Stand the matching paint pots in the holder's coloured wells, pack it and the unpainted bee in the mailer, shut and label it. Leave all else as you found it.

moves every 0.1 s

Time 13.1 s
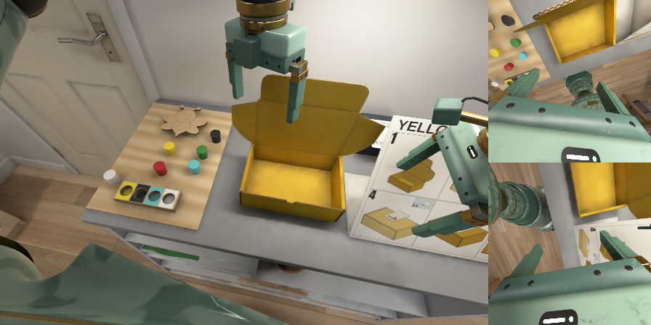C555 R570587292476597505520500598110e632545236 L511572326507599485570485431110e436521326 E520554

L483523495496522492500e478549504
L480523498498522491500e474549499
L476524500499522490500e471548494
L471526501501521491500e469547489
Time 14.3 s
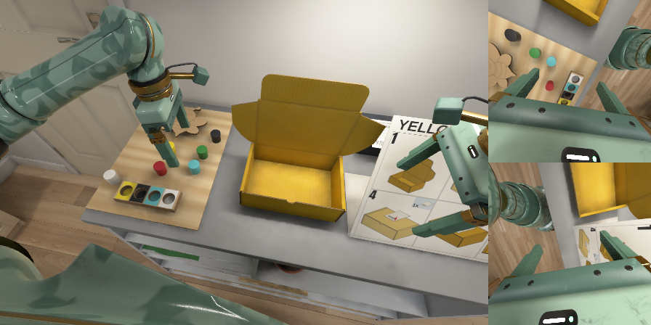C555 R570587292476597505519500598110e632545236 L466600330512599492496492400110e398567306 E520554

L462509501506510507500e480503480
L467506500506510507500e484500484
L474504500505508506500e487499487
L480502500503506505500e491498490
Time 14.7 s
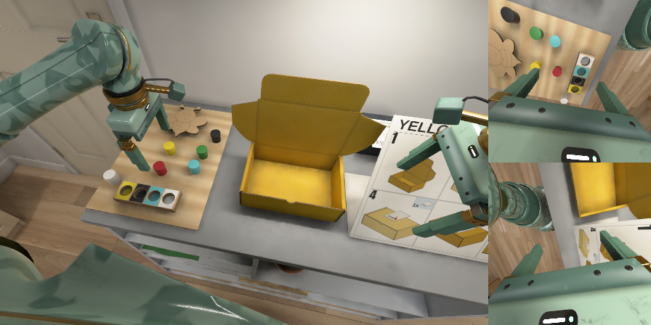C555 R570587292476597505519500598110e632545236 L453603330503600499483499401110e390568298 E520554

L487501500502504504500e494498494
L493500499e497499497
hold
hold
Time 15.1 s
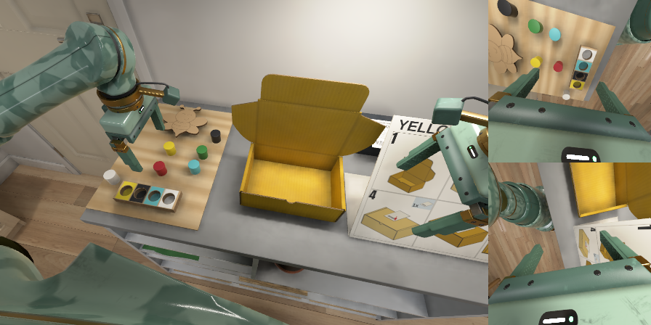C555 R570587292476597505520500598110e632545236 L450603330500600500481500402110e389567296 E520554

L499504504500500500495
L498508509500500500483
L497514516
L497519523500500500482
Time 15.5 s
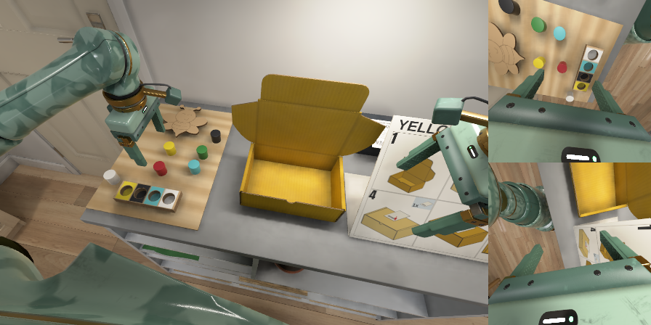C555 R570587292476597505519500598110e632545236 L449608335500600500480500402079e390570296 E520554

L496526531
L494531536500500500483e523530502
L494533537e528531502
L494533534501500501490e529528502
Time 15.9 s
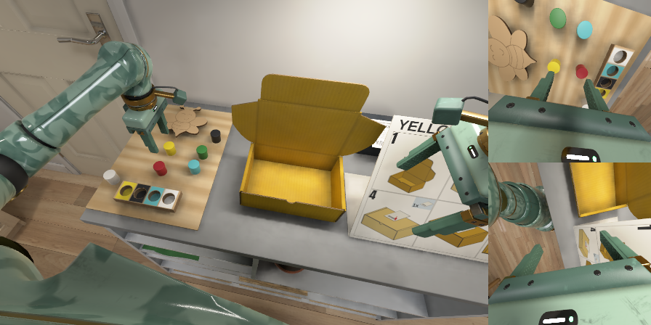C555 R570587292476597505519500598110e632545236 L447621350501600499480499402048e399582297 E520554

L495530528501500501500e526523501
L496526521e522518501
L498519514e516513500
L499513507
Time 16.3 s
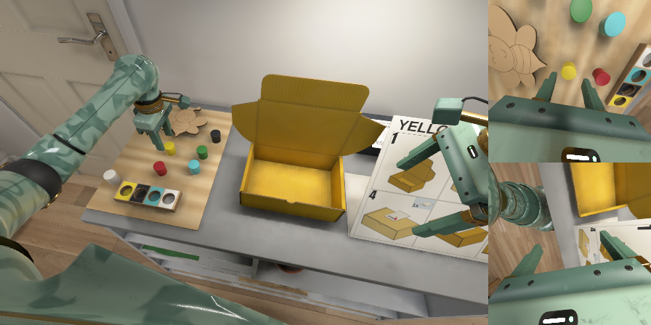C555 R570587292476597505519500598110e632545236 L446631358500600499480499402048e409589298 E520554

L499507503
L499502501501500500497
L500499500500500500497
hold
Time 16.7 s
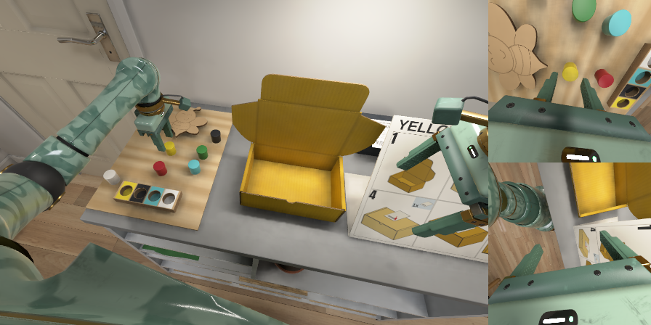C555 R570587292476597505519500598110e632545236 L446632359500600499480499402045e410590297 E520554

hold
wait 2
L503505499501500500500
L505510499
L505513498
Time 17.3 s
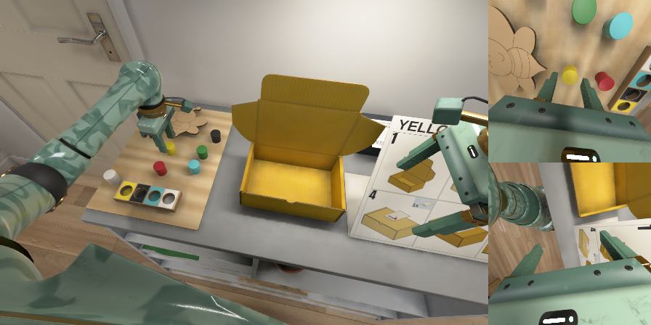C555 R570587292476597505519500598110e632545236 L447634359500600500480500402045e411591297 E520554

L503512499
hold
L500502499
hold
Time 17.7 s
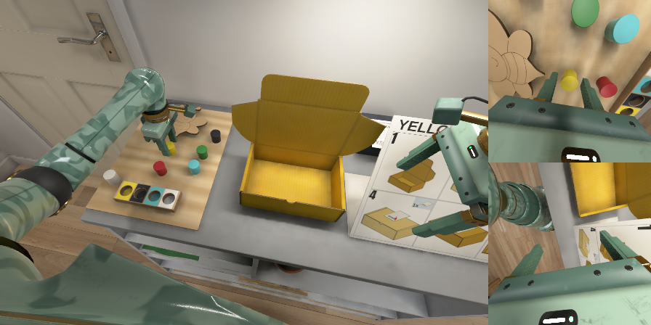C555 R570587292476597505519500598110e632545236 L448638358500600500480500402045e412593296 E520554

L500500500501499500476
hold
L500499500500500500500
hold
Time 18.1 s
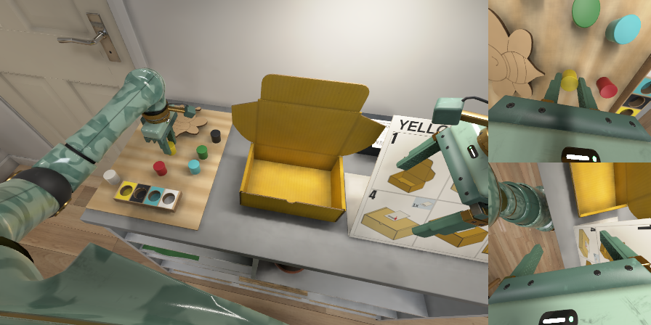C555 R570587292476597505519500598110e632545236 L448638358500600501481501402030e412593296 E520554

L500497499
L500492499
L499485499
L498479497
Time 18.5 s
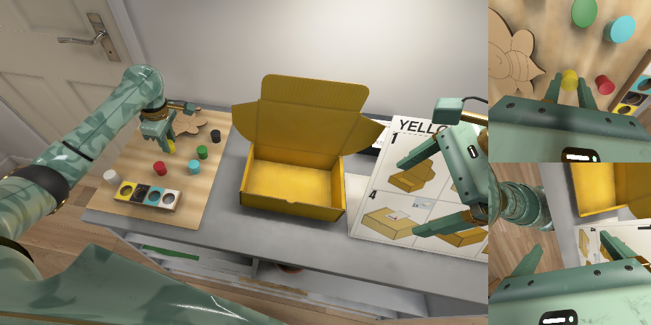C555 R570587292476597505519500598110e632545236 L448635358500600501481501402030e411591297 E520554

L495476491
L491476484e479488496
L485481476e473488488
L480488468e467488479
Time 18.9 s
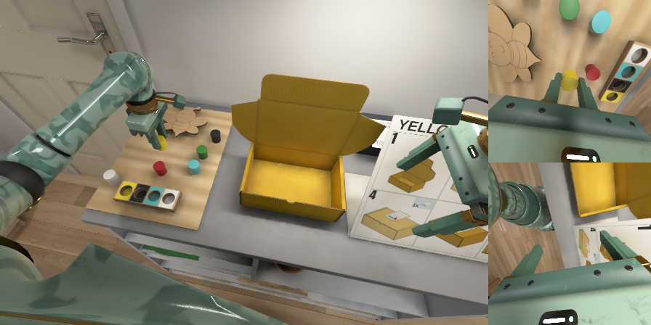C555 R570587292476597504519500598110e632545236 L444625352500600501481501402030e402586294 E520554

L476494462e464488472
L474498459e464487467
L474500459e467487463
L475502460e473489462
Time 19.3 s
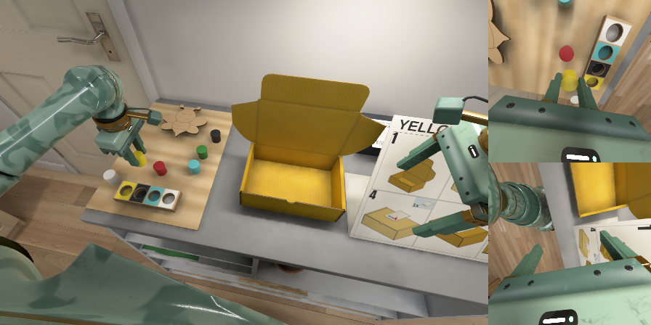C555 R570587292476597505519500598110e632545236 L433624335500600501481501402030e387581280 E520554

L479504465e480493464
L483506471e488498468
L487507480
L491507488
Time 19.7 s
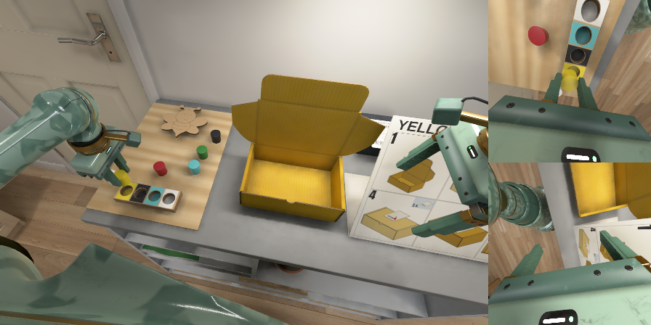C555 R570587292476597505520500598110e632545236 L426626324500600501481501402030e381581267 E520554

L496505494
hold
hold
hold
L500504498
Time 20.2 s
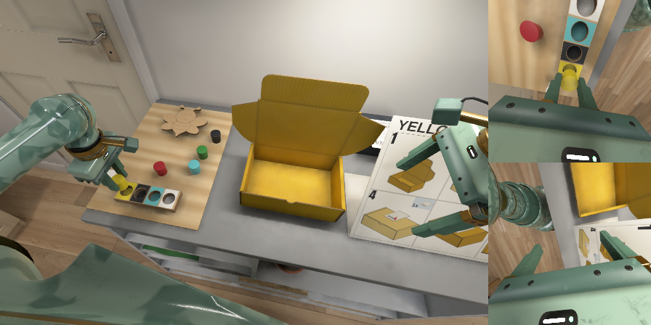C555 R570587292476597505519500598110e632545236 L425627322500600500481500402030e381582265 E520554

L500509497
L500511498
L500511499
L500510500
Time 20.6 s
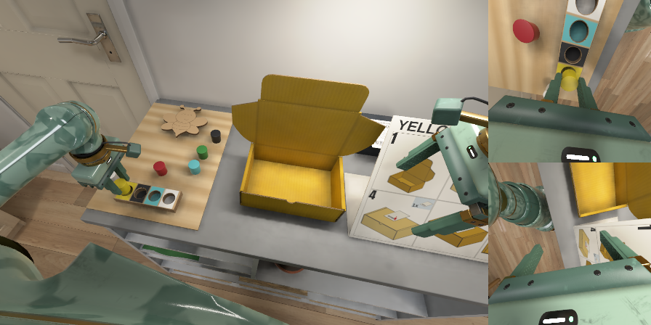C555 R570587292476597505519500598110e632545236 L425632321500600500481500402030e383585263 E520554

L500510500
L500510500e507511495
L500510499
hold
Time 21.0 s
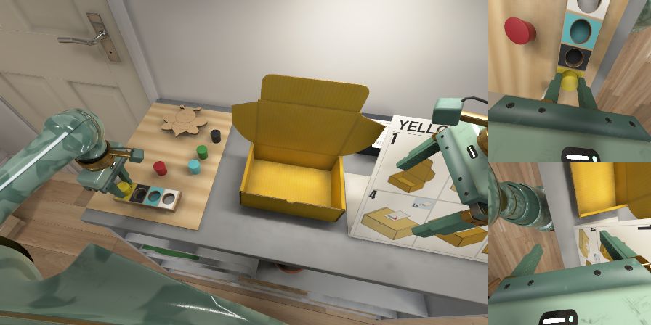C555 R570587292476597505519500598110e632545236 L425636321500600500481500402030e386589261 E520554

hold
L500500500
hold
L500500500500501500514
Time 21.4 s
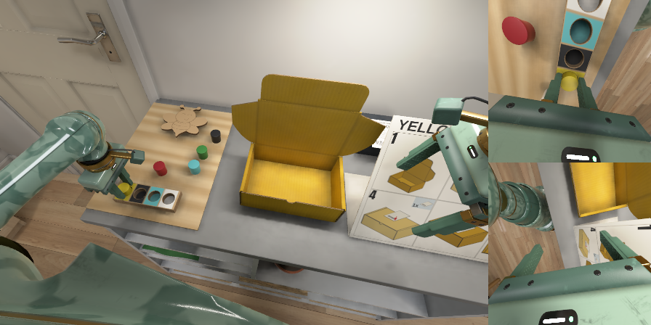C555 R570587292476597505519500598110e632545236 L425637321500600500481500402030e386589261 E520554

hold
L500499500500500500500
hold
L500499499
L500494500
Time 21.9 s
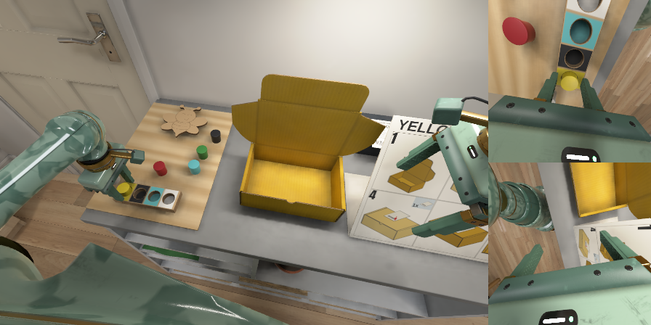C555 R570587292476597505520500598110e632545236 L425637321500600500481500402044e386589261 E520554

L501489501
L506485505
L512483510
L519484517e503492531
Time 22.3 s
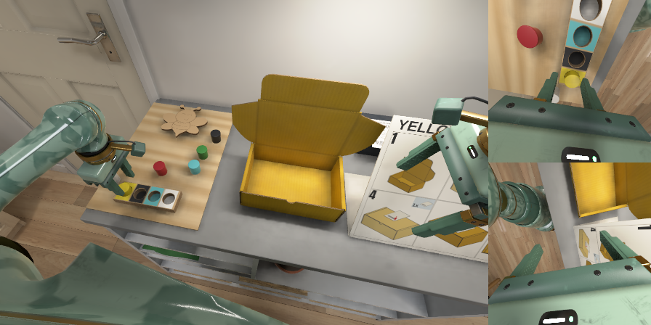C555 R570587292476597505519500598110e632545236 L428631324500600500481500402044e384584267 E520554

L526487523e511497538
L533492529e520504541
L537497533e530510541
L540499535e537513539
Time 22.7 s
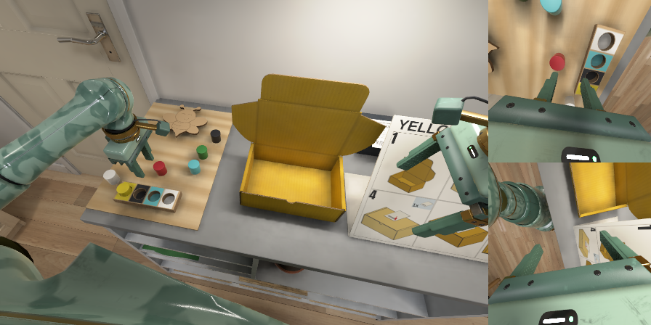C555 R570587292476597505519500598110e632545236 L441627335499600500480500402044e392585284 E520554

L540500535e541513536
L540500535e543511533
L541500534e545508530
L541500534e547505527
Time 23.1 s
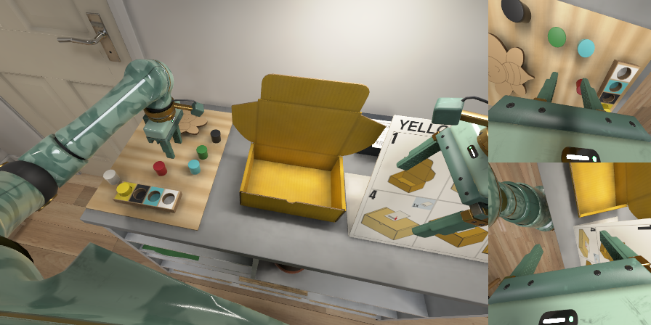C555 R570587292476597505519500598110e632545236 L458627350499600499480499402044e410589299 E520554

L540500533e549503525
L539502533e550501522
L537503531
L531505525
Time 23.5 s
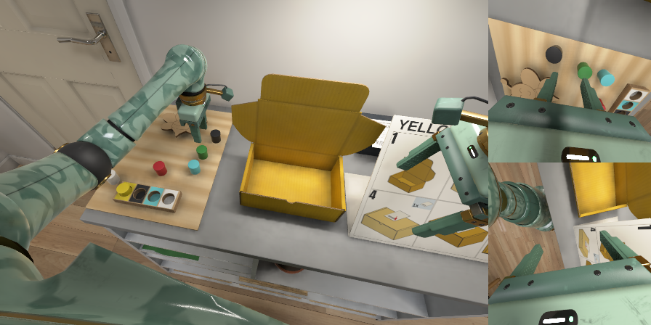C555 R570587292476597505519500598110e632545236 L474628364499600499480499402044e431589309 E520554

L524507519
L515508512
L508508506
L503505502
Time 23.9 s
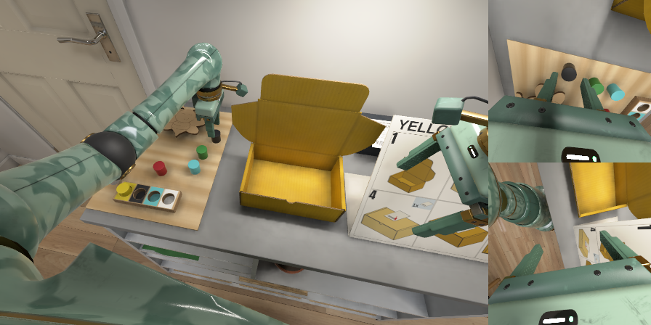C555 R570587292476597505519500598110e632545236 L481631370499600500480500402044e440587312 E520554

L501502500
hold
hold
L501506500500499500500
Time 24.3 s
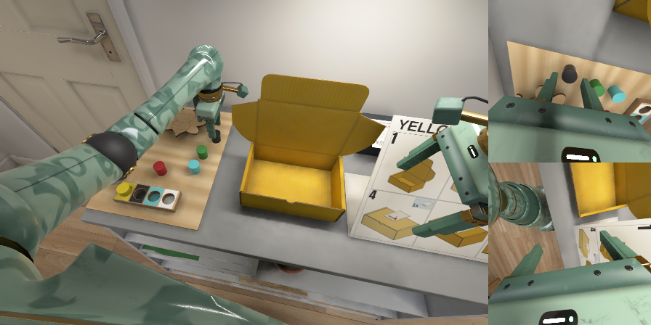C555 R570587292476597505519500598110e632545236 L481631371500600500480500402044e440587312 E520554

L502512500
L502515499499499499500
L502513499
L501508499
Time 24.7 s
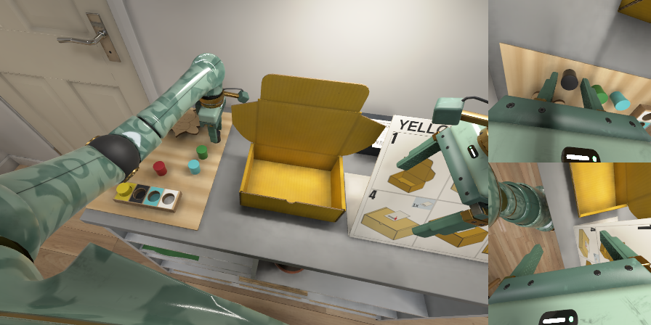C555 R570587292476597505519500598110e632545236 L482637371500600499482499402044e441588311 E520554

hold
L500500500
hold
L500500500501500500477
hold
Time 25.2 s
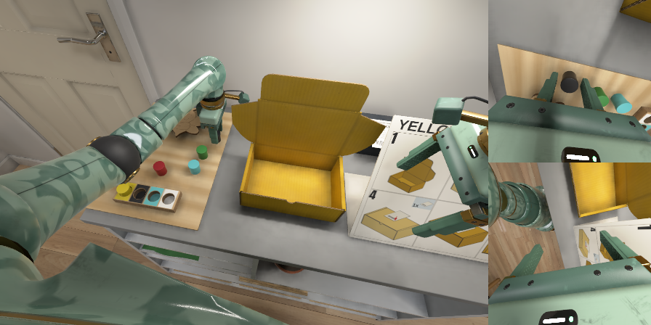C555 R570587292476597505519500598110e632545236 L482638371501600500482500402044e442588311 E520554

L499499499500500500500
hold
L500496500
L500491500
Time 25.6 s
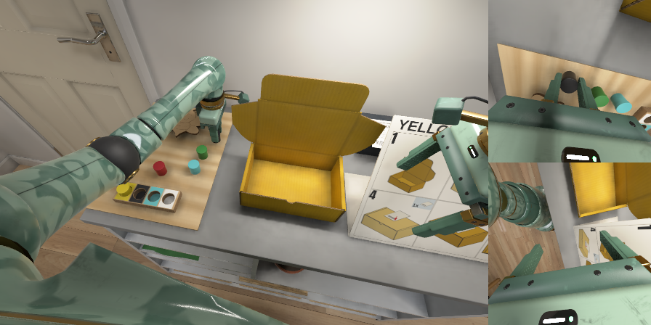C555 R570587292476597505519500598110e632545236 L482638370500600500482500402030e441588311 E520554

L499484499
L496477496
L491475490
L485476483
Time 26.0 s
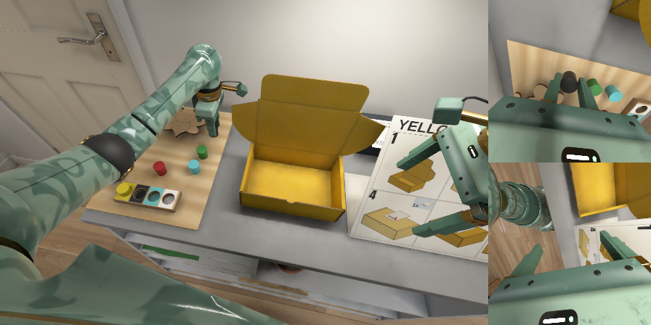C555 R570587292476597505519500598110e632545236 L480629369501600501482501402032e438588311 E520554

L478482477
L472490470e455498489
L468496464
L465499461
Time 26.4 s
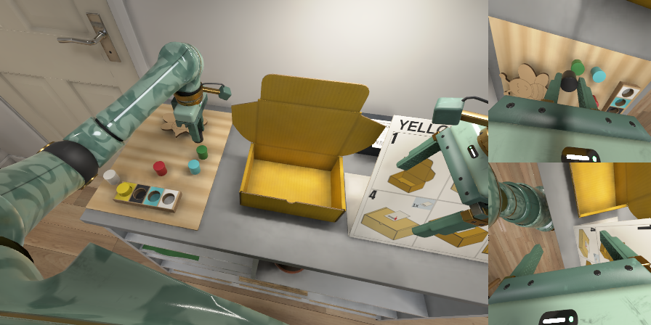C555 R570587292476597505519500598110e632545236 L469624357501600501482501402030e420588306 E520554

L464500460
L465500461
L464500460e456492470
L464500460e459490467
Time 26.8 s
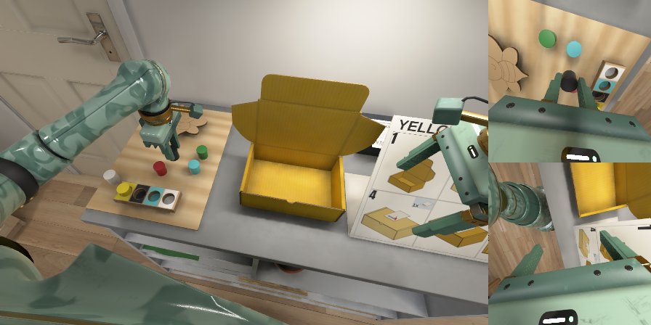C555 R570587292476597505519500598110e632545236 L454624341501600501482501402030e400585294 E520554

L465501460e460486465
L466502463e463482464
L470504467e470484466
L475506473
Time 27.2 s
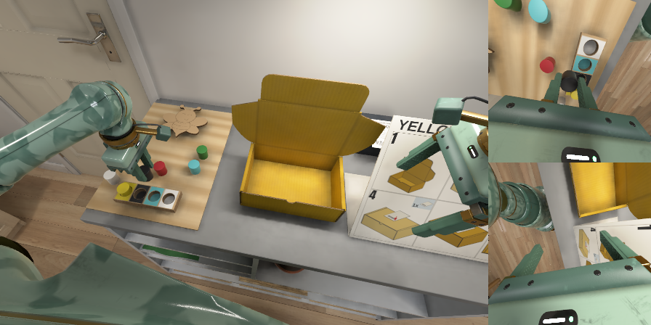C555 R570587292476597505519500598110e632545236 L442624327501600500482501402030e384579279 E520554

L482507480
L489507488
L495505494
L498502497
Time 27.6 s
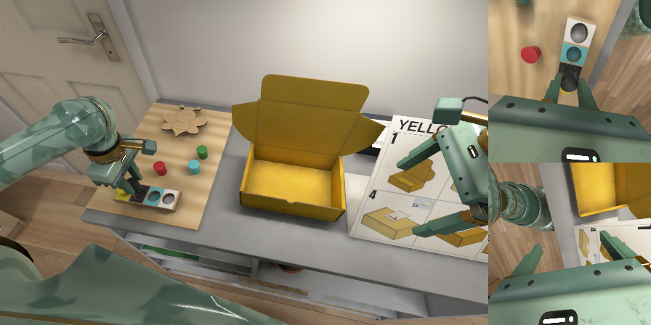C555 R570587292476597505520500598110e632545236 L435627319501600500482500402030e381577272 E520554

hold
hold
hold
L501505500
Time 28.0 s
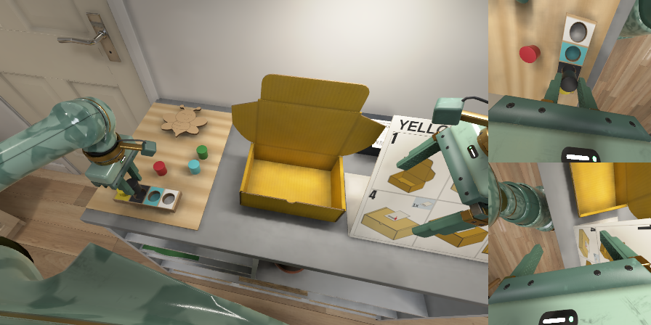C555 R570587292476597505519500598110e632545236 L435628319501600500482500402030e380577271 E520554

L503509500
L502511500
L501510500
L500510499
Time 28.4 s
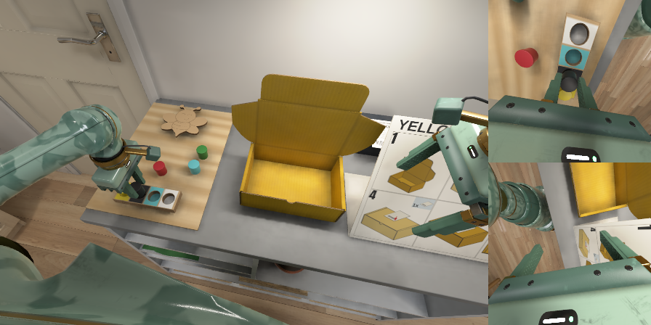C555 R570587292476597505519500598110e632545236 L436632319501600499482500402030e382581270 E520554

L500510499e505511494
L500511499
L500510500
hold
